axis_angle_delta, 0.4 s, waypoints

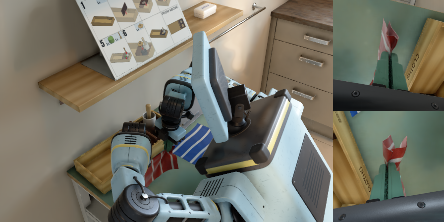R 405 34 151, 14 -3 -99, -95 28 -15, 2. L 453 203 152, 14 -4 -99, 95 -27 15, 3. Base. Camera -53 864 1052, 38 -70 -61, -89 -45 -4

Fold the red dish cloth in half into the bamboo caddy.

right position: -0.5 0.5 0.0; rotation: -0.11 0.02 0.99 3.1; gripper: 0.0
left position: -1.5 0.7 0.0; rotation: -0.02 -0.01 1.00 3.4; gripper: 0.0
base: 0.3 1.7 -2.8
